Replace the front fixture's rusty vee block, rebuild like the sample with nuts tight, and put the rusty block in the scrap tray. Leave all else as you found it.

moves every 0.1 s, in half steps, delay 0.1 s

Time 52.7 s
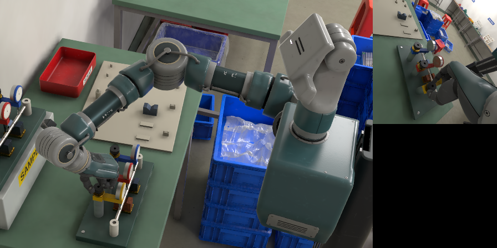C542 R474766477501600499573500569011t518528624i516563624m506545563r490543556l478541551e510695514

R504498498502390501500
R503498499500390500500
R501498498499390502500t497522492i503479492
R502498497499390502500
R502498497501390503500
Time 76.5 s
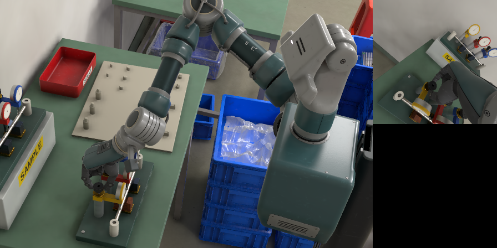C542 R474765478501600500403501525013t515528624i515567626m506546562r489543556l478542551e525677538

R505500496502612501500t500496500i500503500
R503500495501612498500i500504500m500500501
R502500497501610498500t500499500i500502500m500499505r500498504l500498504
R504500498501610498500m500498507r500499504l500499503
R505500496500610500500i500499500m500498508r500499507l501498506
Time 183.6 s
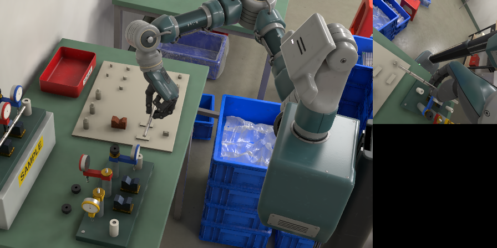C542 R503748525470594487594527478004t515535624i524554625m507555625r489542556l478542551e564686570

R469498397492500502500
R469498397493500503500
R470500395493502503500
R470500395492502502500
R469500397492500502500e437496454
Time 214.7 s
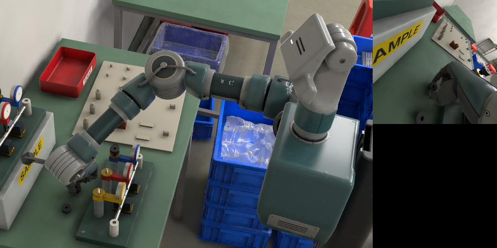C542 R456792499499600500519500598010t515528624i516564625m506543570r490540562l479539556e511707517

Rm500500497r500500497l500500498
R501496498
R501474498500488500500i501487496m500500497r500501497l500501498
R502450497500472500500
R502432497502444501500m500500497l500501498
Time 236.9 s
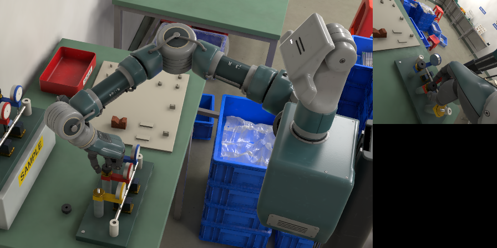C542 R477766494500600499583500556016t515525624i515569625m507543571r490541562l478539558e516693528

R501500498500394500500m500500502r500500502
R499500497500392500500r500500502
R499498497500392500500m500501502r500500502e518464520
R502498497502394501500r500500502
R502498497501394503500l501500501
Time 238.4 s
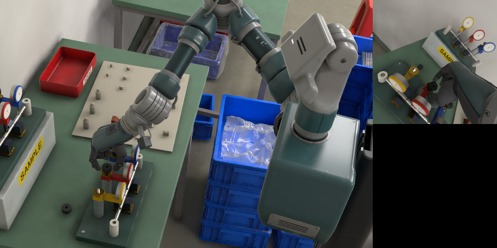C542 R477765494500600500400500494016t515525624i515569625m507543574r490541566l479539560e544680557

Rt500502500i500498500
Rt500505500i500495500
R501500498500504500500t500505500e498494496
R501500498500506500500t501500500i500495500
R499498497500508500500t500502499i500498499
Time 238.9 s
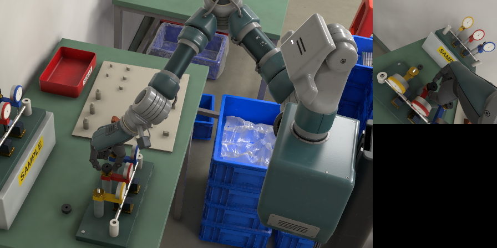C542 R477766494500600499400500496012t515527625i515566626m507543574r490541566l479539560e543679557

R501500498500510500500t501508498i501494498m499500499r500500499l500500499
R502500497500518500500t501513497i502490497m500500497r500500497l500500497
R502498497501550498500t501515496i501489497
R501500498501586498500i501489497m500500497r500500497l501500497
R499500497500602500500t502512497m500500497r500500497e434504439
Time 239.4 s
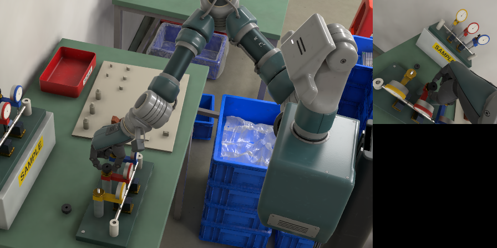C542 R477766494501600499403501525010t515529624i515565625m507543571r490541563l479539557e536680552

R501500498502606501500m500500497l501501498
R501500498501608498500m500500497r500500497l500500498
R501500498501608498500
R503500499501608498500m500500497r500501497l500500498
R503500499501606498500e463528449
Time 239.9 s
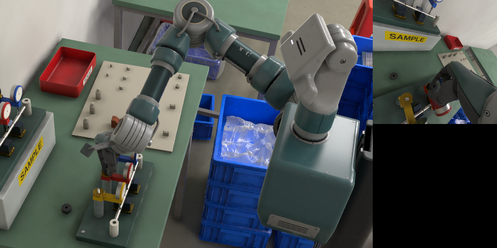C542 R477766494500600500468500595010t515529624i515564625m507544567r490540559l479540554e521685535

R504500498501606498500m500500497r500501498l500501498
R504500498500606500500
R504500498500606500500m500501498r499501498e483518473
R504500498500606500500e487510478
R502500497500606500500m500501499r499501499l500501499
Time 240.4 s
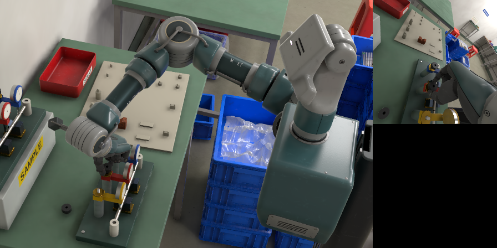C542 R477765494500600500563500578011t515529624i515564625m507544563r490542556l478541552e516691527

R502500497498606499500
R504500498498606499500
R502500497500606500500e515516533
R502500497500606500500
R502500497500606500500
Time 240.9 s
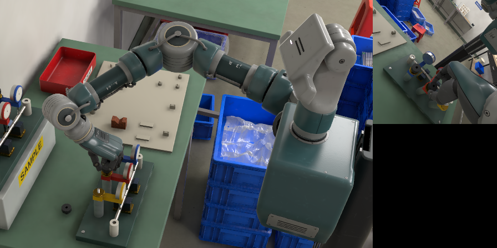C542 R477766494500600500599500489011t516529624i515564625m507545563r489542556l478542551e519696534

R502500497500608500500
R502500497500608500500
R502500497500606500500
R500500496500606500500
R499500497499606502500
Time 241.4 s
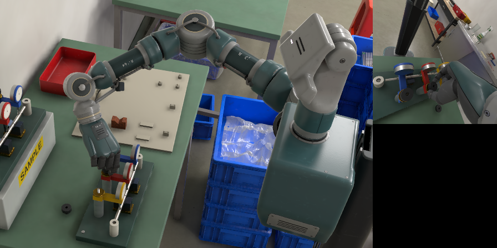C542 R477766494501600500544500410011t515528624i515564625m507545563r489542556l478542551e533695553

R499500497499606502500
R499500497499602502500
R499498497499596502500
R499498497497568501500
R500498496497530501500
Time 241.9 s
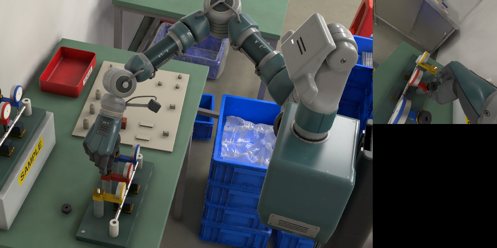C542 R477766494500600500455500411011t515529624i515564625m507545563r489542556l478542551e546683561

hold
hold
R500498496502490501500t500509498i501492498
R500498496502476501500t500503499i500498499
R499500497501446498500t500499500i500501500
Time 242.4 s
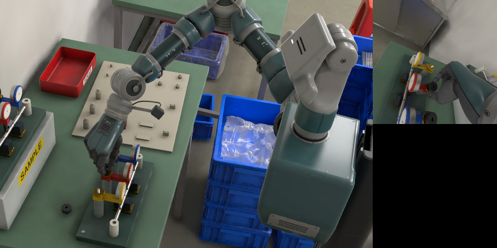C542 R477766494500600500453500412012t515528624i515564625m507545563r489542556l478542551e546685561

R501500498501414498500t500499500i500502500
R501500498500398500500t499498500i500502500
R502500497500394500500i500502500
R505500496500392500500
R505500496500392500500t500499500m500499503r500499502l500499502
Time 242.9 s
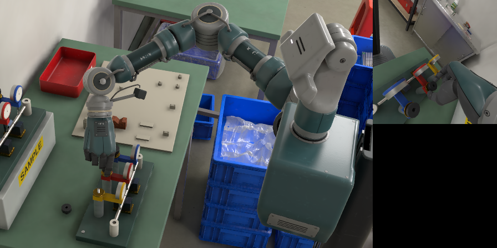C542 R477766494500600500534500406016t515526624i515568625m507545563r489542556l478542551e532698552

R503500499502394501500m500499506r500499504l500499504e435502425
R501500498503394499500l501499504
R501498498503392499500m500500502r500500503l501499502
R503500499502392501500m500500502r500500503l501499503
R503500499502392501500r500501503l501499503
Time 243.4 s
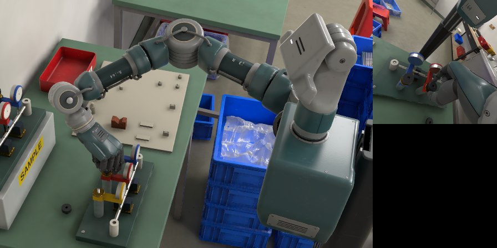C542 R477766494500600499598499479016t515525624i515568625m507544568r490541560l478540555e519698534

R503500499503392502500m500500502r500500502
R501500498503392502500i500501500m499500502r500500502l500500502
R500498500502392501500m499500502e494470480
R500498500502394501500m500500502r500500502
R499498497502394501500m500500502
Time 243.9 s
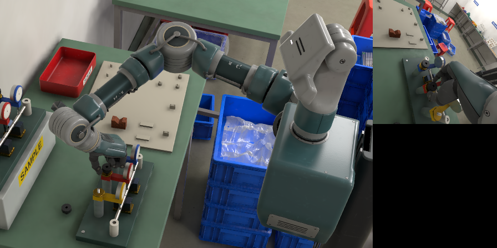C542 R477766494500600499570501571016t515525624i515570625m506543571r490542564l478539559e516691528

R500500496502394501500m500500502r500499501l501500501
R501498498502394501500i500499500m500500502
R501498498500394500500r500499501
R500498496500394500500
R500500496500394500500e541470551
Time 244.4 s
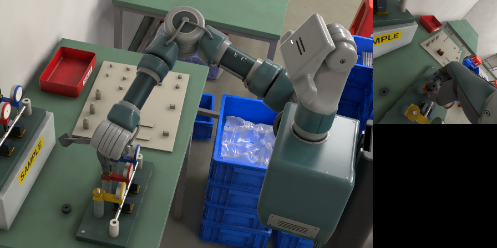C542 R477766494500600499477501597016t515525624i515569625m506543574r490540566l479539560e522683536

R501498498500394500500
R501498498502394501500
R502498497499394502500
R502500497499394502500e571494569
R501500498499398502500
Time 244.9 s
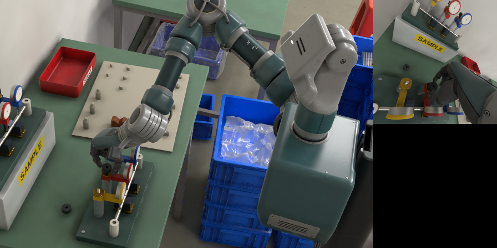C542 R477766494501600500406501533016t515525624i515569625m506543574r490540566l479539560e538679553

R499498497499434502500
R498498499499476502500
R498498496
hold
hold
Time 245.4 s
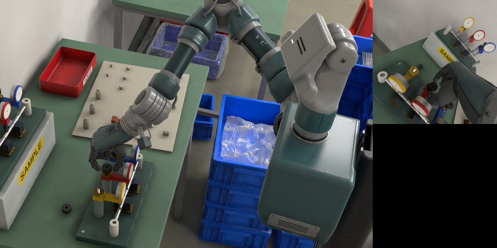C542 R477766494500600500400500494016t515525624i515569625m506543574r490540566l479539560e543678557

hold
Rt500505500i500496500
R503500499500502500500e502506504
R503500499500504500500t500505500i500496500e504518509
R501500498500506500500t500499500i500495500e500520507
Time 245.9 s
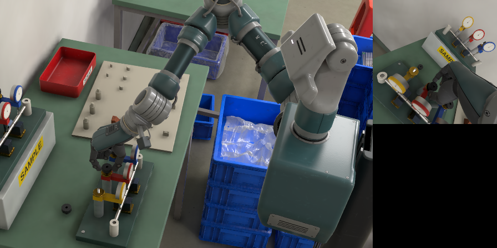C542 R477766494500600499400500495012t515528625i515566625m506543574r490540566l479539560e544680558

R501500498500510500500t501507498i501494498r500500499l500500499e498516503
R501500498502512501500t501515496i502487496m500500497r500500497l500500497
R501500498503532499500t502523493i503481493
R501498498501568498500m500500497r500500497l501500497
R501500498500596500500i503480493m500500497r500500497
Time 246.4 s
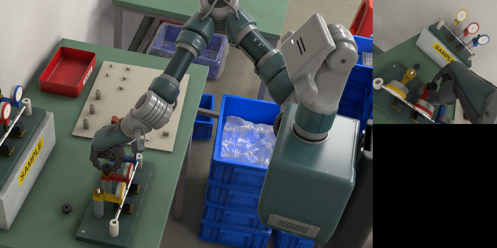C542 R477766494501600500403501525009t515530624i516565625m506543571r490540563l479539557e539683554

R501500498500604500500m500500497l501501498e431506432
R502500501500606500500m500500497r500500497l500500498
R503500499501606498500e442506430
R503500499501606498500m500500497r500501497l500500498
R503500499501606498500e458520442
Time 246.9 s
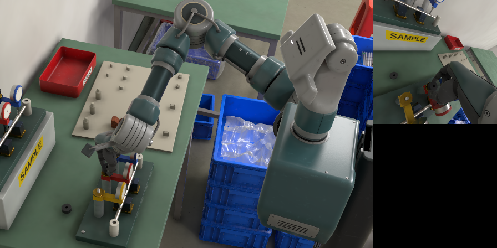C542 R477766494500600499467501595009t515529624i517564625m507543566r490540559l479540554e522685537

R504500500501606498500t504521493m500500497r500501498l500501498e465516446
R503500499500606500500
R504500498500606500500
R504500498500604500500m500501499r500501499l500501499
R505500499501604498500e490514485
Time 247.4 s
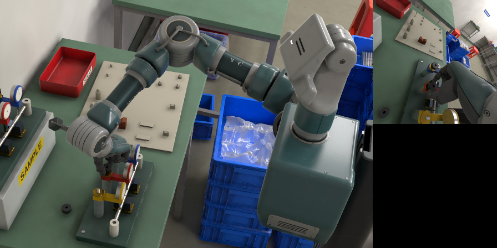C542 R477766494500600500562500579010t516529624i517564625m507544563r490541557l478541552e516692528

R504500498500606500500e495504492
R504500498500606500500i502482494m500501500r499501499
R504500498500606500500
R504500498500604500500
R504500498499604502500
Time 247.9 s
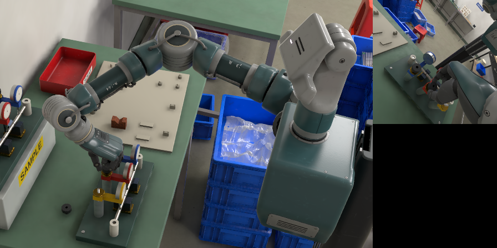C542 R477766494500600500600500492011t516529624i517564625m507545563r489543556l478541551e518695532

R504500498499606502500
R502500497500606500500
R502500497500606500500
R502500497499606502500
R502500497499596502500
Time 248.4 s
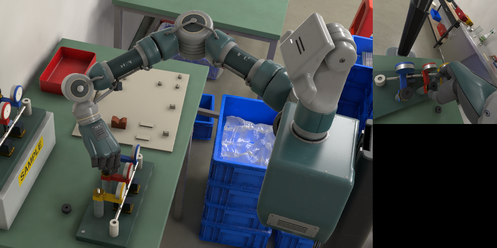C542 R477766494501600501547500412010t514529624i517564625m507545563r489543556l478541551e531696550

R501500498499576502500
R499500497499562502500t506522492r500501500
R499500497501556503500
R499500497501556503500
R502498497499556502500
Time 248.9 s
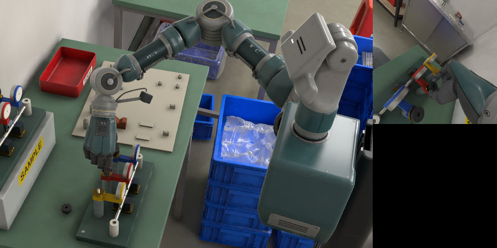C542 R477766494501600500488500401010t514530624i517564625m507545563r490543556l478541551e542691559

R502498497499556502500e526464511
R499498497500556500500
R499498497500544500500t508522493
R499498497500522500500
hold
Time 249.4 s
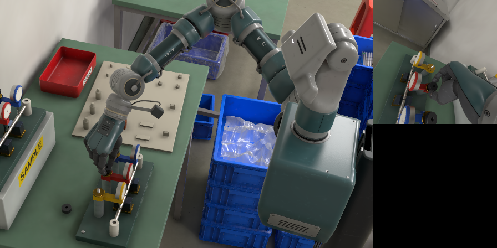C542 R477766494501600499449500414010t513529624i517564625m507545563r490543556l478541551e546682560

hold
R500498496502502501500t507518495i501485495
Rt503507498i500494498
Rt500499500i500501500
hold
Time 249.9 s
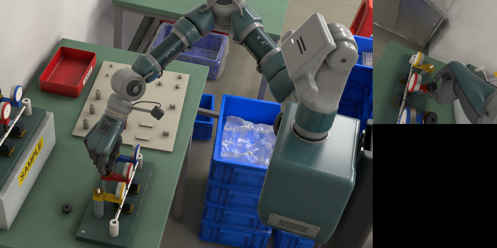C542 R477766494500600500448500414012t513527624i517564625m507545563r490543556l478541551e546681560

R501498498t500499500i500502500
R501492498500498500500t500499500i500502500
R496476495500488500500t500495500i500505500m500500501r500499501l500500501
R491464492500474500500t501494500i499505500m500499505r500498503l501499504
R477472484502448501500t502496500i499504500m500500506r501497504l500499503
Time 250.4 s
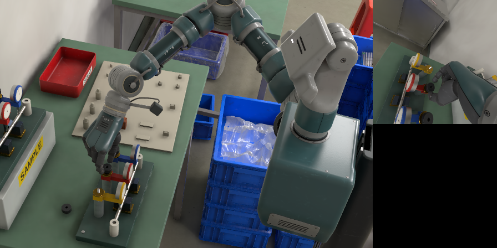C542 R476761493500600500457500410020t513522624i517570625m507545565r490542557l478541552e546683560

R462490477502420501500i499502500m500500506r500499506l501498505
R455500475501408498500t501500500i499501500m500500505l500500503
R456500473501406498500m500499505r500500503l500500503
R460502473500404500500r500500502l500500502
R463504475502404501500r500500502
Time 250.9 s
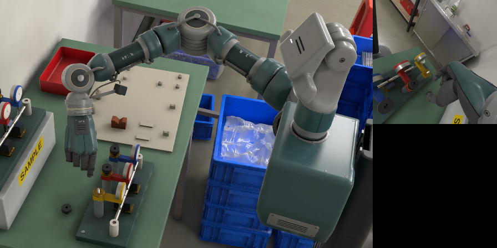C542 R464760487500600500537500407022t515521624i515572625m507544574r490541564l478540558e524696542

R468510480502404501500r500500502l501500501
R472516485502404501500l501500501
R475520487502404501500
R481522489503408502500l500499501
R491524492504424500500
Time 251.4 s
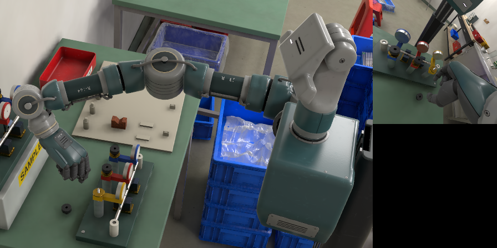C542 R456765483500600498595500470022t515521624i515572625m507544574r490540566l479539560e508704506

R495520497504440500500e490518400
R496518500503446502500e494510417
R494516499502440504500e498510438
R496528495502424501500e504510467
R498540496502412501500e499504502
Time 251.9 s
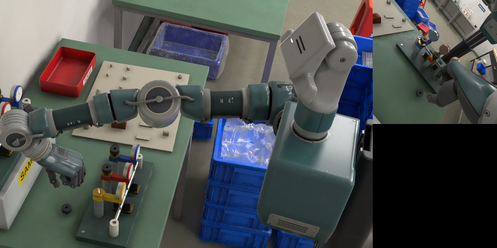C542 R454771481500600499596500529022t515521624i515572625m507544574r490540566l478539560e507707488

R498544499502406501500
R500542500502406501500
R503546499502406501500
R501542498500414500500
R501532498500432500500
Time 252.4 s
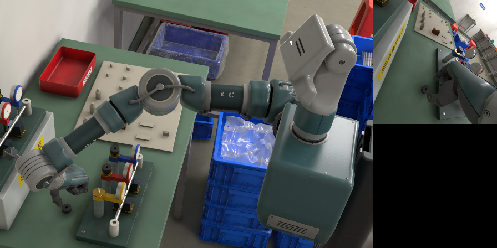C542 R453784481500600500539500592022t515521624i515572625m507544574r490540566l478539560e507701496

R501522498499456502500
R501510498499480502500
hold
hold
hold
hold
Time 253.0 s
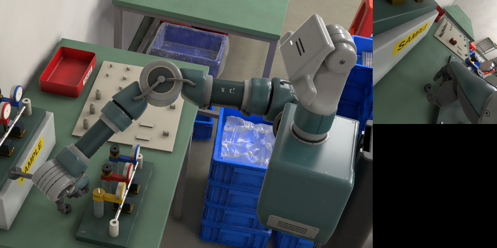C542 R453787481500600500520500598022t515521624i515572625m507544574r490540566l478539560e508699498

R503498499
Re504570540
Re512614561
R502500508
hold
hold
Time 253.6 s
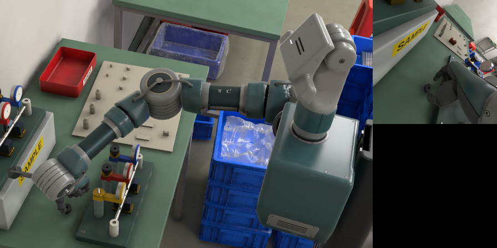C542 R453786481500600499520501598022t515521624i515572625m507544574r490540566l478539560e509713506

R500510496502500501500t500505500i500496500
R499520495e501524487
R500526496t500505500i500495500e503532490
R501522498t500504500i500495500e502528492
R503512499t500504500i500495500
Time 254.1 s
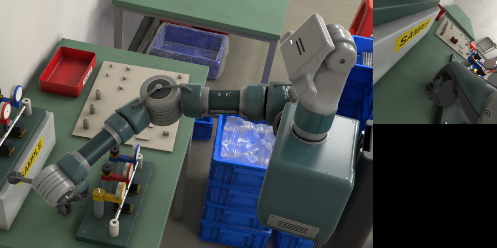C542 R452791481499600500520500598013t515527624i515567625m507544574r490540566l478539560e509718505

R503504499502498501500t500504500i500495500
Rt500503499i500497499l501500499
R502500497500500500500t501508498i501493498m500500498r500500498l501501498
Rt501513496i502488496m500500497r500500497l501500497
Rm500500497r500500497l501500497
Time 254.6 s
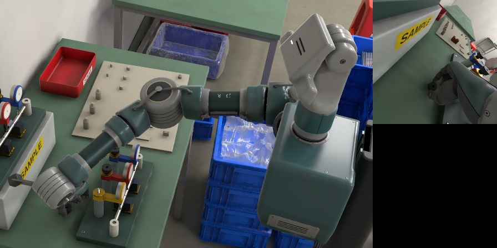C542 R452792481499600500519500598011t515529624i515565625m507544572r490540564l479539558e509719505

Rt501513497i502487497m500500497r500500497
Rm500500497r500500497l500500497
Rm500500497r500500497
R503496499500498500500
R501474498500486500500i501487496m500500497r500501497l500501498e499492513
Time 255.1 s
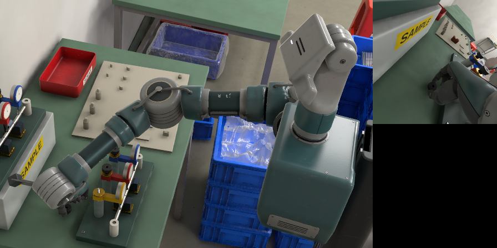C542 R453792481499600500519500598010t515529624i516565626m507544568r490540560l479539554e509718505

R501450498500470500500e503474534
R502432501500444500500m500500497l500501498
R503424499500420500500m500500497r499501498
R505424499501410498500
R511430497501408498500m500501498r500501499l500501499e528448580
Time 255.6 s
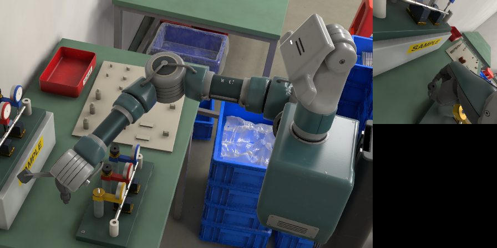C542 R453774481500600500463500593010t515529624i515564625m507544563r490542556l478540552e512704520

R520442494500406500500e539462587
R530452493500406500500
R543464491500406500500
R549470488500406500500
R559482484501408498500
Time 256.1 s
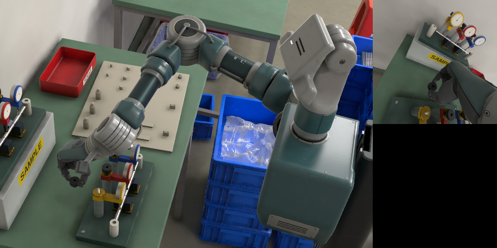C542 R462762479500600501404499530011t515529624i515564625m507545562r490542556l478541551e525695543

R562488484501412498500
R554496488500428500500
R540498492500448500500
R523500493498472499500
hold
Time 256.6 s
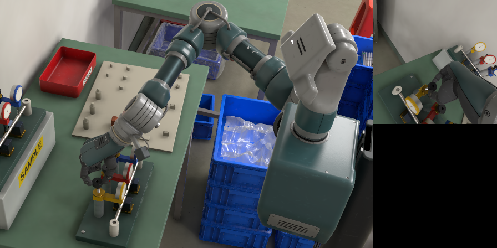C542 R474761477499600501404499472011t515529624i515564625m507545562r490542556l478541551e536693555

hold
hold
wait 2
R502502497
hold
hold
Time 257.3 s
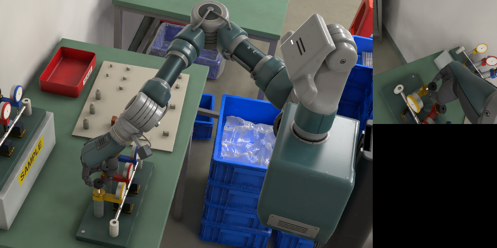C542 R474761477500600500404500472011t515529624i515564625m507545562r490542556l478541551e536694555

R501500498
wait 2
R501500498
R500502500
R500506500
R501508498
R502510497
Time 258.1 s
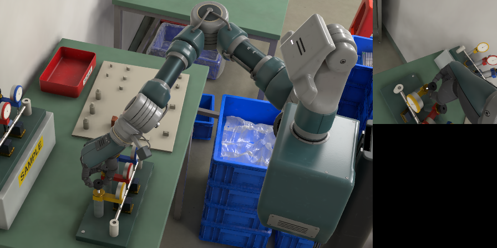C542 R474763477500600500404500472011t515529624i515564625m507545562r490542556l478541551e536694555

R502510497
R501510498
R501508498
R501506498
hold
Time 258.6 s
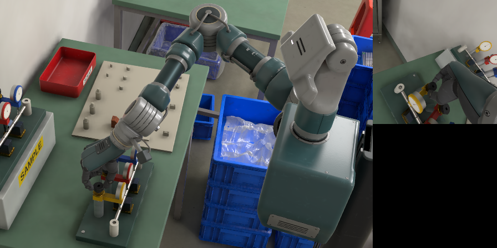C542 R474765477499600500404499472011t515529624i515564625m507545562r490542556l478541551e536696555

hold
R500504500501506498500
R500502500501516498500
R501504498500544500500e480500483
R503504499500580500500
R503504499501604498500
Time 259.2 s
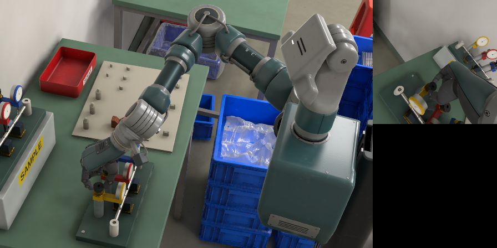C542 R474765477500600500400500495011t515529624i515564625m507545562r490542556l478541551e531696551

R503504499503612499500
R504504500502612501500
R505504499502612501500e446504416
R505504499501612498500e452478410
R505504499501612498500e462450409
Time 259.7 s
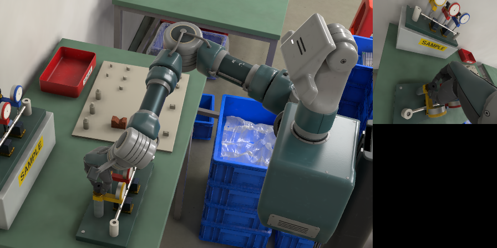C542 R474765477499600500444500583011t515529624i515564625m507545562r490542556l478541551e516697529

R507504497501612498500e470454414
R507504497501614498500e478474428
R507504497501614498500e484488441
R505504496500612500500t499513496r499501500
R505504496500612500500
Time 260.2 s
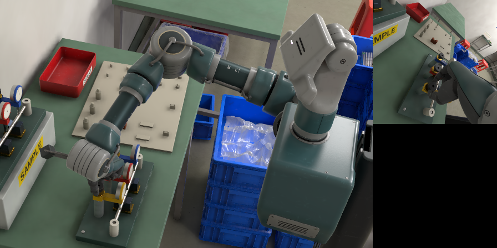C542 R474765477499600500543500590011t515528624i515564625m507545562r490542556l478541551e511690513

R505504496498612499500
R506504494498612499500e499532513
R504504493498612499500e505524526
R503504495498612499500e510520541
R501504494500612500500
